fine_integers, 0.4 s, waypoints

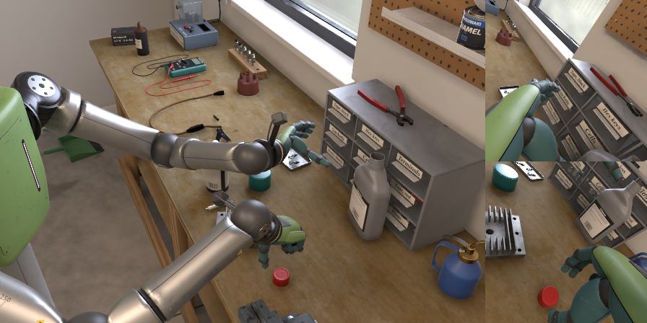R 636 74 93, -2 4 -100, 56 83 2, 58, tips 15 10 124, 24 83 125, 6 84 125, -10 40 66, -22 39 60. L 714 324 216, 89 27 -37, 28 -96 0, 96, tips 15 30 112, 21 -124 113, 4 -125 114, -13 -125 110, -29 -120 89. Camera 682 -644 887, -13 79 -60, 99 16 -1
63564,7363,9284,-9142,-29732,-436,5820,1506,1026,12433,2359,8340,12529,595,8353,12515,-995,4021,6618,-2159,3894,5997,71396,32425,21580,-24434,-3523,-16641,9600,1460,2996,11187,2090,-12384,11260,415,-12467,11353,-1260,-12484,10960,-2909,-12022,8915

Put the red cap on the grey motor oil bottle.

64689,7589,2172,-8786,-30100,-109,5862,1518,1003,12432,2356,8330,12527,598,8333,12485,-930,4033,6631,-2112,3962,6002,71391,32422,21585,-24448,-3508,-16674,9600,1476,3024,11168,2089,-12315,11299,416,-12463,11360,-1267,-12492,10934,-2956,-12068,8842
